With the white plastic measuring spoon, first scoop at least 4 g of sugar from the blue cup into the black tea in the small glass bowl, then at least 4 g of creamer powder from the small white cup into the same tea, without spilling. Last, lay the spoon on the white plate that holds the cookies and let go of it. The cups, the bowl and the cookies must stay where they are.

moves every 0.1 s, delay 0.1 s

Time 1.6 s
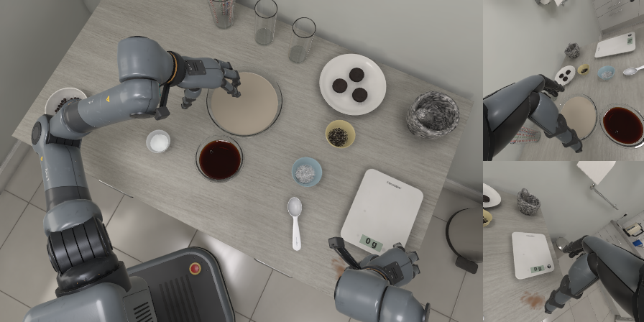C576 R569707246499600500595501532096t517487622i529606624m506607625r482607621e535665148 L481695335500600499406500467096t517513622i529394623m506393625r482393621e392705315

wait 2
Lr501511501
Lr504542495
Lr505563468
Lr504551450
Lr501524457
hold
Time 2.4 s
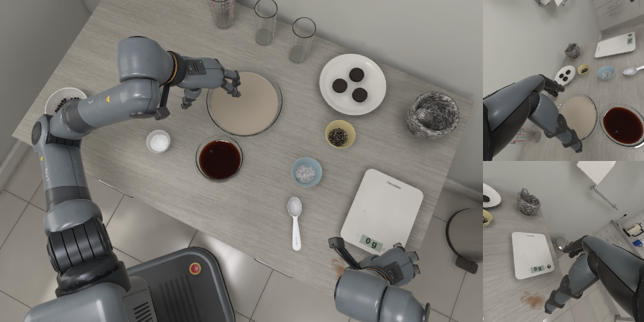C576 R569707246499600500595501532096t517487622i529606624m506607625r482607621e535665148 L481695335500600499406500467096t517513622i529394623m506393625r487459582e392705315

Lr500501493
Lr500500495
R500498500 L500498500r500499496
R500494500e500494500 L500494500e500494500
R500488500e500488500 L500488500e500488500
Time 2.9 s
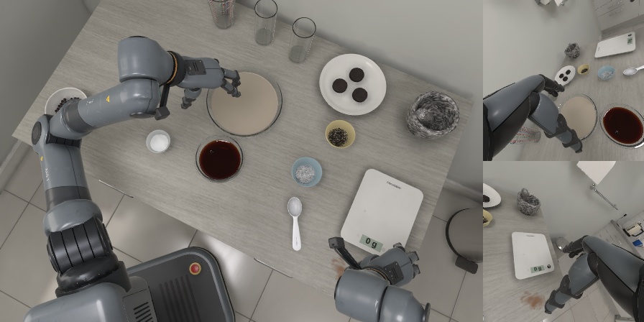C576 R570706246499600500595501532096t517487622i529606624m506607625r482607621e535664149 L481694335500600499406500467096t517513622i529394623m506393625r487460567e392704315

R500483500e500483500 L500483499e500483500
R499478499e500480500 L499478499e501479501
R500475499e500478500 L500475500e502477502
R500477500e500479500 L500477500e501479501
R500480500e500480500 L500480500e500480500
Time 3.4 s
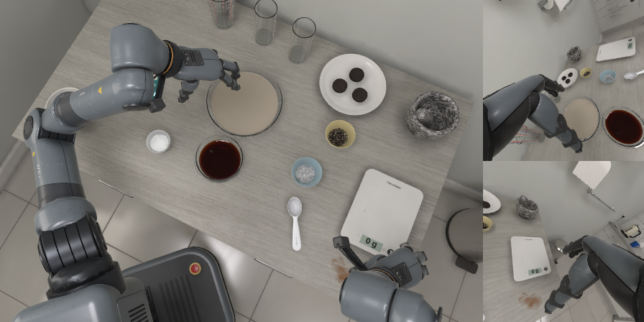C576 R570695246499600500595500532096t517487622i529606624m506607625r482607621e535653149 L481683335500600499406500467096t517513622i529394623m506393625r487460567e392693315

R500481500e500480500 L500481500e500481500
R500481500e500481500 L500481500e500481500
R500480500e500481500 L500481499e500481500
R500481500e500481500 L500481499e499481500
R500482500e500482500 L500482500e499482499
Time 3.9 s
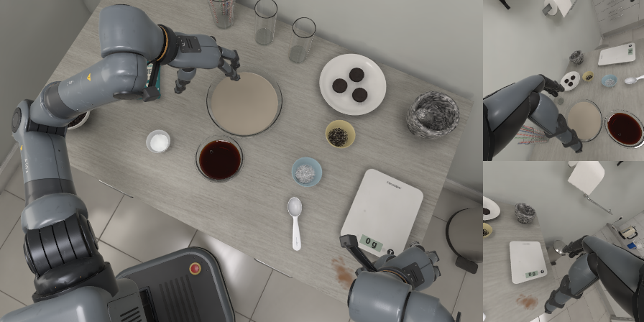C576 R569684246499600500595501532096t517487622i529606624m506607625r482607621e535643149 L481672335500600499406500467096t517513622i529394623m506393625r487460567e392682315

R500480500e500480500 L500480500e500480500
R500480500e500480500 L500480500e500481500
R500481499e500481499 L499481500e500481500
R499482499e500481499 L500482500e500482500
R500481500e500481500 L500481499e500481500
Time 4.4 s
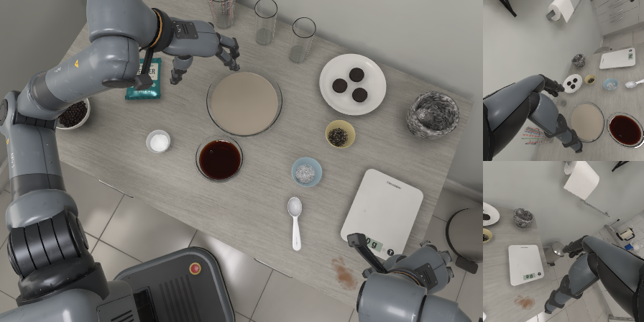C576 R569673246499600500595501532096t517487622i529606624m506607625r482607621e535632148 L481661335500600499406500467096t517513622i529394623m506393625r487460567e392672315

R500481500e500481500 L500481500e500481500
R500482500e500482500 L500482500e500481500
R500482500e500482500 L500482500e500482500
R500485500e500483500 L500484499e499484499
R500490500e501486499 L500490500e498487497
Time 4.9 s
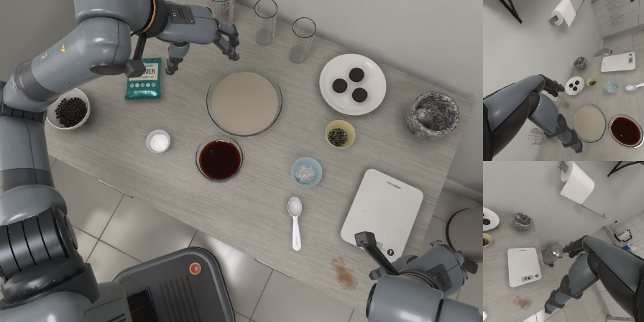C576 R570663246499600500595501532096t517487622i529606623m506607625r482607621e535622149 L481651335500600499406500467096t517513622i529394623m506393625r487460567e392661315

L500496500
R500499500
hold
hold
hold
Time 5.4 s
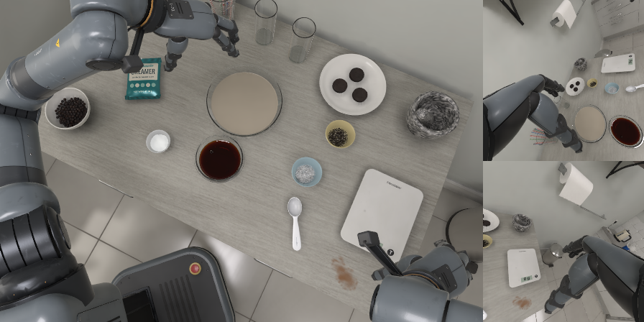C576 R570662246499600500595501532096t517487622i529606623m506607625r482607621e535620149 L482650335500600499406500467096t517513622i529394623m506393625r487460567e392660315

L500500499500508501500t500497501i500502501m500503500
L500501498500516502500t500492502i499508501m500508500
L502502497500519502500t500488502i499511501m500512500
R500500500 L504504496501519502500t500489501i499512500m500512500
L505506495501518502500t500489500i499511500m500512500
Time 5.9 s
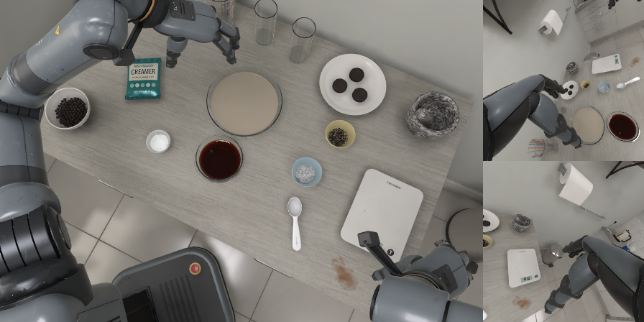C576 R569662246499600500595500532096t517487622i529606623m506607625r482607621e535620148 L482651334498600500401498489083t517503624i528404625m506403625r487460567e394659316

L506508493500518502500t500491499i499512500m500512500
L506510491501518502500t500490500i499512500m500512500
L507511491501518502500t500489500i499512500m500512500
L509513490501519502500t500488500i499512500m500512500
L510514489501519502500t500490500i499510500m500511500
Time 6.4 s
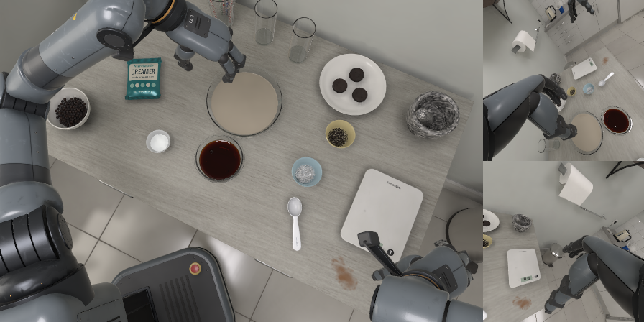C576 R569662246499600500595500532096t517487622i529606623m506607625r482607621e535620148 L486656330494600503403494524049t517488624i526423625m506422625r487460567e397658318

L510515488501518502500t500491500i499505500m500505500
L510516486501518501500t500501500m500501500
L511517485501518501500t500491498i499506498m500506498r500500499
L512518485501519501500t500499500i500501500m500502500r500500499
L513519485501519501500t500495500i500502500m500502500
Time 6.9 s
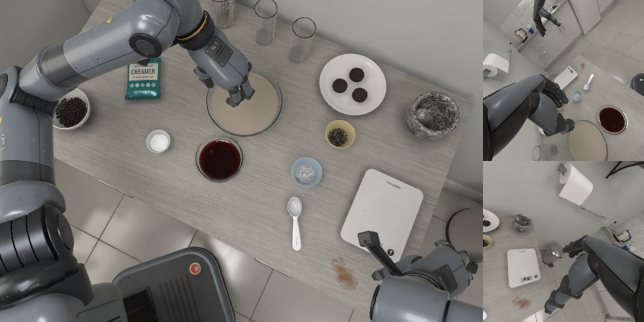C576 R569662246499600500595500532096t517487622i529606623m506607625r482607621e535620148 L492665323493599508418490556028t517477623i525433624m506432624r487460566e402657319

L513520484501518501500t501487497i500506499m500505498r500500498
L513521484501518501500t500498500i500501500m500501500r500500501
L513522483501518501500t500503501i500497501m500498501
L514522482501518500500
L514522482502519500500i500497500
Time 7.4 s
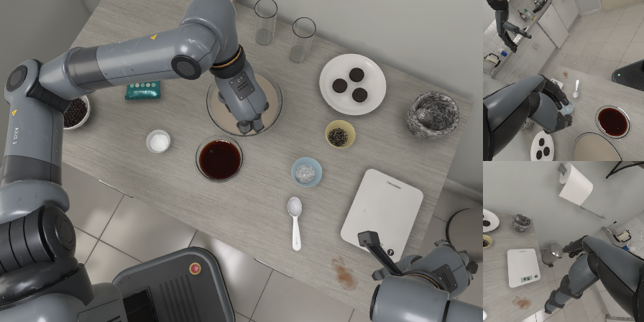C576 R569662246499600500595500532096t517487622i529606623m506607625r482607621e535620148 L499677314494599512443487581025t517474623i525432625m506432624r487460567e410657322

L514523482502519500500
L515524482501518500500
L515525482501518500500
L515525481501519500500
L515524481501518500500
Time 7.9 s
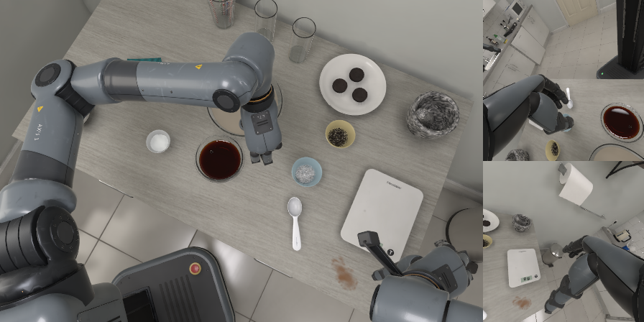C576 R569662246499600500595500532096t517487622i529606623m506607625r482607621e535620148 L508690304499599517475484596028t517476624i526431624m506431625r487460567e422661322

L515524481501518500500
L515525481501519500500
L514525482501518500500
L514525482501518500500
L514525482501519500500
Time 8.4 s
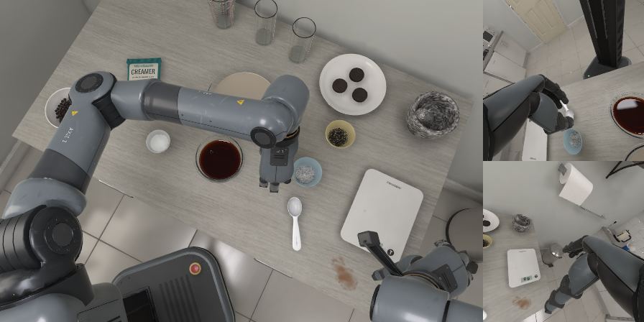C576 R570662246499600500595500532096t517487622i529606623m506607625r482607621e535620148 L516704294504598518510482598028t517476624i526431624m506431625r487460567e436668319

L514524483501518499500
L514524483501518499500
L513524483501519500500
L513523484501519500500
L513523485501518499500
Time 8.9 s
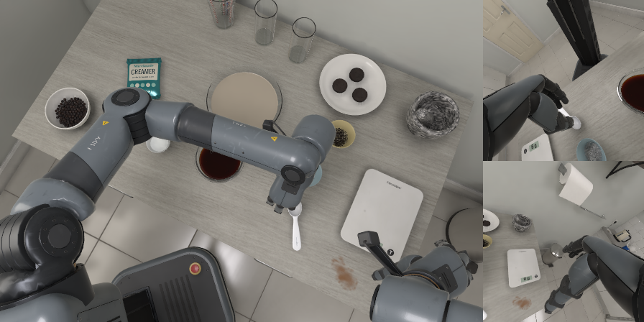C576 R569662246499600500595500532096t517487622i529606623m506607625r482607621e535620148 L524718284510598517544480587028t517476624i526431624m506431625r487460567e449673313

L512522485502518499500
L511521486502518500500
L510521487501518500500
L510521488501519500500
L509520489501519499500
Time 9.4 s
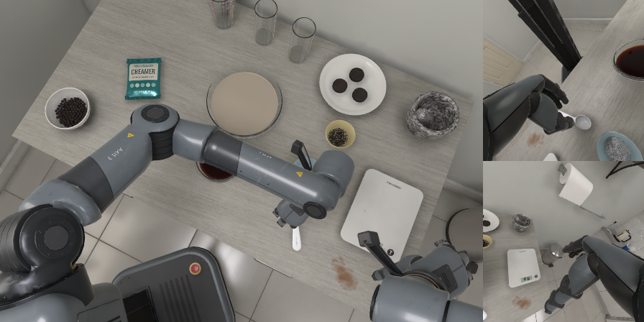C576 R569662246499600500595500532096t517487622i529606623m506607625r482607621e535620148 L531731277516598514572478566028t517476624i526431624m506431625r487460567e460675305

L508518489501518499500
L507517491501518500500
L507516492501519500500
L506516493501519499500
L505514494501518499500
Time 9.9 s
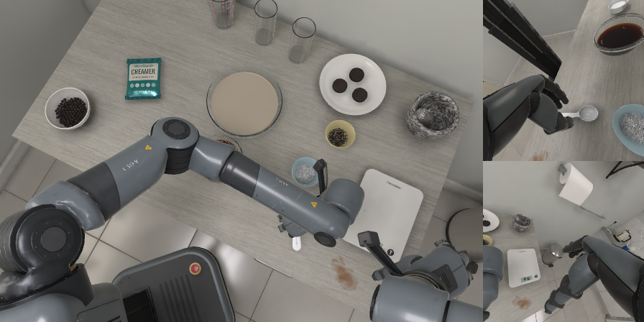C576 R569662246499600500595501532096t517487622i529606623m506607625r482607621e535620148 L535741272521597509590477536028t517476624i526431624m506431625r487460567e467676299

L503513495501518499500
L502511498501518499500
L501509498501517500500
L500506499500511500500
L500502500
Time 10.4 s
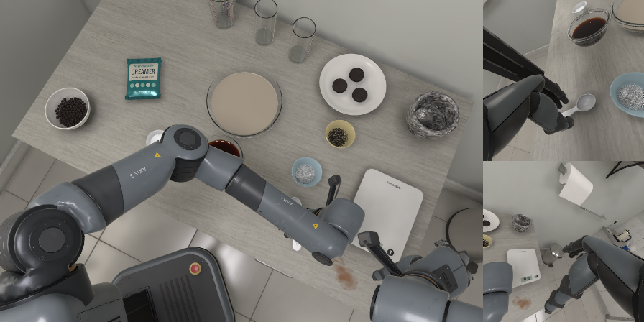C576 R569662246499600500595501532096t517487622i529606623m506607625r482607621e535620148 L537747269524597503597476504028t517476624i526431624m506431625r487460567e470676296

hold
hold
L501508500500499500500
L502515499
L501517499500499500500
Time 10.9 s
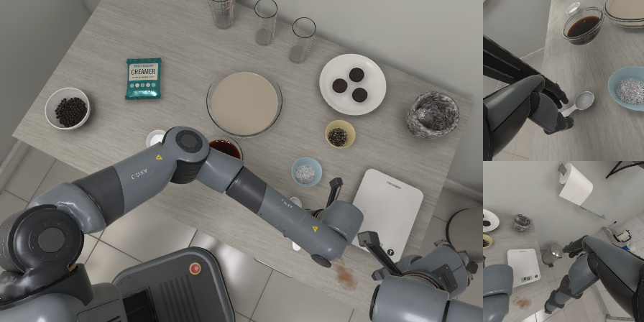C576 R569662246499600500595501532096t517487622i529606623m506607625r482607621e535620148 L537750270524597503597476504028t517476624i526431624m506431625r487460567e471677295

L500515499
L499511500
L500508500
hold
L500501500
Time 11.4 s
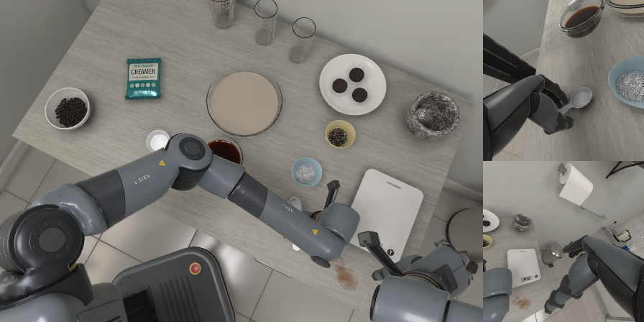C576 R569662246499600500595501532096t517487622i529606623m506607625r482607621e535620148 L537756269524597503597476505028t517476624i526431624m506431625r487460567e471678293

hold
hold
hold
L500502500
L500503500
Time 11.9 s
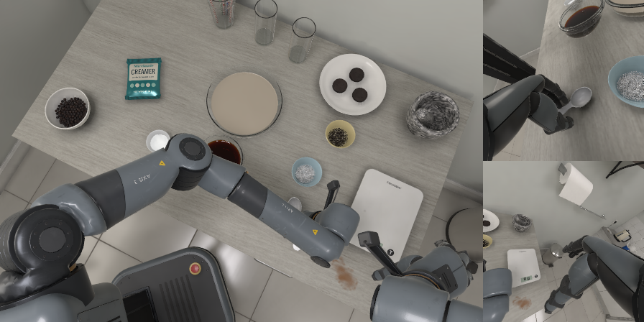C576 R569662246499600500595501532096t517487622i529606623m506607625r482607621e535620148 L537756270524597503597476505028t517476624i526431624m506431625r487460567e471678293

hold
hold
hold
L500502500
L500503500
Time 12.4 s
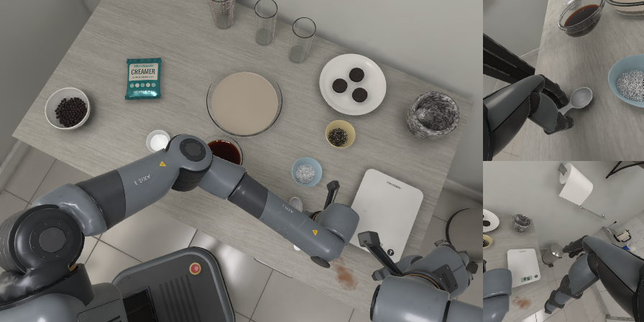C576 R569662246499600500595501532096t517487622i529606623m506607625r482607621e535620148 L537757270524597503597476505028t517476624i526431624m506431625r487460567e471679293

hold
L500501499
hold
hold
hold
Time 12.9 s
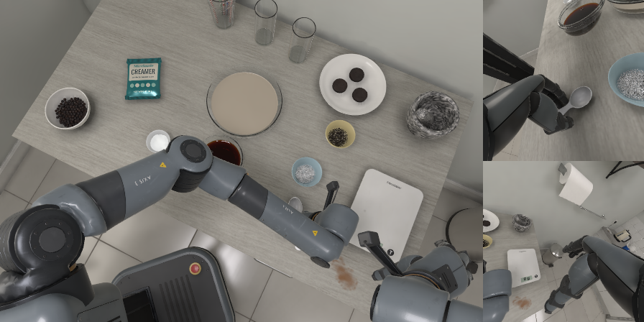C576 R569662246499600500595501532096t517487622i529606623m506607625r482607621e535620148 L537758269524597503597476505028t517476624i526431624m506431625r487460567e471679292

L500501500
L500502500
L500502500
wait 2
L500501500
Lt500495500i500501501m500503500
Lt500493500i500503501m500505500
